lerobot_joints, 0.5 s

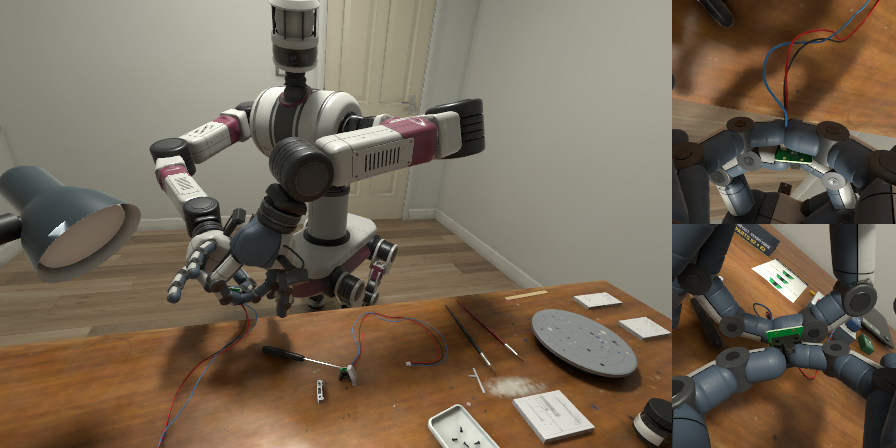R joints 110 -1 86 68 -7 10 -41, 764 285 86, 48 87 -16, 74 -29 61, 0, tips 0 -8 125, 23 77 145, 0 9 132, -23 77 145. L joints 146 53 62 87 111 57 7, 763 301 79, 30 -29 -91, 88 -29 38, 0, tips 0 8 130, 23 -77 146, 0 -4 131, -23 -77 145. Torso joints 36. Camera 1025 623 403, -78 -46 -42, -53 85 6
{"right_j1.pos": 110.2, "right_j2.pos": -1.4, "right_j3.pos": 85.6, "right_j4.pos": 68.2, "right_j5.pos": -7.0, "right_j6.pos": 9.7, "right_j7.pos": -40.6, "right_grip.pos": 0, "right_thumb_x.pos": 0.0, "right_thumb_y.pos": -8.2, "right_thumb_z.pos": 125.5, "right_index_x.pos": 23.0, "right_index_y.pos": 77.5, "right_index_z.pos": 145.2, "right_middle_x.pos": 0.0, "right_middle_y.pos": 9.4, "right_middle_z.pos": 132.4, "right_ring_x.pos": -23.0, "right_ring_y.pos": 77.5, "right_ring_z.pos": 145.2, "left_j1.pos": 146.3, "left_j2.pos": 53.0, "left_j3.pos": 61.6, "left_j4.pos": 87.3, "left_j5.pos": 111.3, "left_j6.pos": 57.4, "left_j7.pos": 6.5, "left_grip.pos": 0, "left_thumb_x.pos": 0.0, "left_thumb_y.pos": 7.7, "left_thumb_z.pos": 129.8, "left_index_x.pos": 23.0, "left_index_y.pos": -77.4, "left_index_z.pos": 145.5, "left_middle_x.pos": 0.0, "left_middle_y.pos": -4.4, "left_middle_z.pos": 131.4, "left_ring_x.pos": -23.0, "left_ring_y.pos": -77.0, "left_ring_z.pos": 145.2, "t1.pos": 36.0}

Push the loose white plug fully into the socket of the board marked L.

{"right_j1.pos": 110.2, "right_j2.pos": -1.4, "right_j3.pos": 85.6, "right_j4.pos": 68.2, "right_j5.pos": -7.0, "right_j6.pos": 9.7, "right_j7.pos": -40.6, "right_grip.pos": 0, "right_thumb_x.pos": 0.0, "right_thumb_y.pos": -1.8, "right_thumb_z.pos": 121.5, "right_index_x.pos": 23.0, "right_index_y.pos": 77.9, "right_index_z.pos": 144.7, "right_middle_x.pos": 0.0, "right_middle_y.pos": -4.0, "right_middle_z.pos": 123.9, "right_ring_x.pos": -23.0, "right_ring_y.pos": 77.9, "right_ring_z.pos": 144.7, "left_j1.pos": 146.3, "left_j2.pos": 53.1, "left_j3.pos": 61.6, "left_j4.pos": 87.3, "left_j5.pos": 111.3, "left_j6.pos": 57.4, "left_j7.pos": 6.5, "left_grip.pos": 20, "left_thumb_x.pos": 0.0, "left_thumb_y.pos": 23.7, "left_thumb_z.pos": 129.3, "left_index_x.pos": 23.0, "left_index_y.pos": -100.3, "left_index_z.pos": 131.2, "left_middle_x.pos": 0.0, "left_middle_y.pos": -22.0, "left_middle_z.pos": 130.6, "left_ring_x.pos": -23.0, "left_ring_y.pos": -100.3, "left_ring_z.pos": 131.1, "t1.pos": 36.0}
